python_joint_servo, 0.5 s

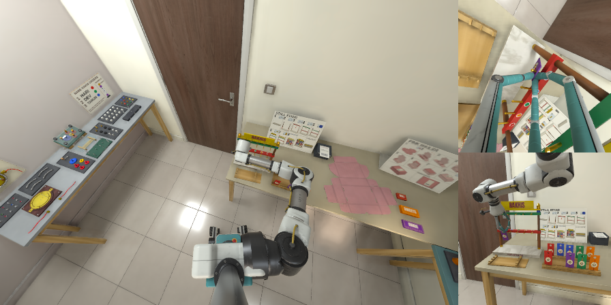R joints 69 33 -90 96 44 -77 86, 701 -146 153, 43 -12 -90, 86 -25 45, 1, tips 0 -7 199, 5 4 199, -5 4 199. Torso joints 466. Base. Camera 48 -9 1197, 53 -1 -85, -3 -100 0
arm.servo_j([1.213, 0.580, -1.574, 1.672, 0.774, -1.347, 1.494])
arm.gripper.move(0.001)
arm.move_thumb(0.000, -0.007, 0.199)
arm.move_index(0.005, 0.004, 0.199)
arm.move_middle(-0.005, 0.004, 0.199)
torso.move(0.466)
base.move(0.000, 0.000, 0.000)

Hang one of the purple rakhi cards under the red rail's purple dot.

arm.gripper.move(0.005)
arm.move_thumb(0.000, -0.009, 0.199)
arm.move_index(0.006, 0.005, 0.199)
arm.move_middle(-0.008, 0.006, 0.199)
